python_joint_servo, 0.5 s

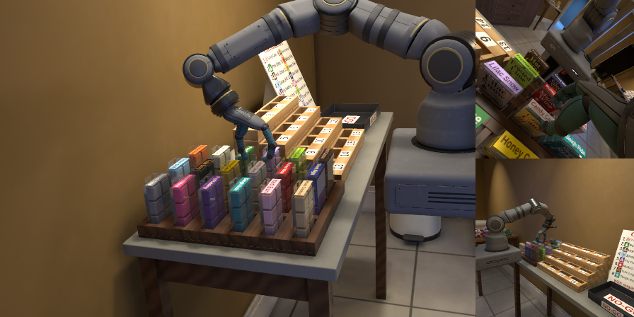R joints 22 61 53 73 -28 99 -147, 448 67 919, 0 0 -100, -100 4 0, 38, tips 13 14 104, 18 65 105, 3 65 105. Torso joints 572. Base. Camera 119 1020 1259, 34 -88 -32, -94 -33 -10
arm.servo_j([0.384, 1.068, 0.916, 1.277, -0.489, 1.733, -2.572])
arm.gripper.move(0.038)
arm.move_thumb(0.013, 0.014, 0.104)
arm.move_index(0.018, 0.065, 0.105)
arm.move_middle(0.003, 0.065, 0.105)
torso.move(0.572)
base.move(0.000, 0.000, 0.000)

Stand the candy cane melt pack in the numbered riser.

arm.servo_j([0.366, 1.135, 0.878, 1.277, -0.524, 1.663, -2.584])
arm.gripper.move(0.039)
arm.move_middle(0.004, 0.065, 0.105)
